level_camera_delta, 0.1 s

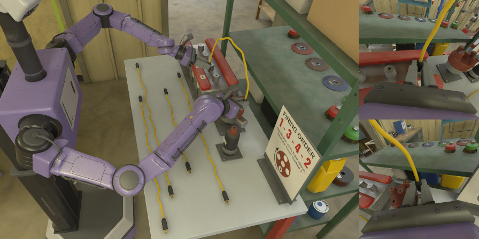R 246 727 767, 73 39 56, 61 0 -79, 15. L 133 763 1058, 91 40 -12, -13 0 -99, 15. Base. Camera 935, 0 73 68, 100 -1 0

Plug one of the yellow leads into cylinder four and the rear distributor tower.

R504498535500500500485 L517501498500500500485 B500500500
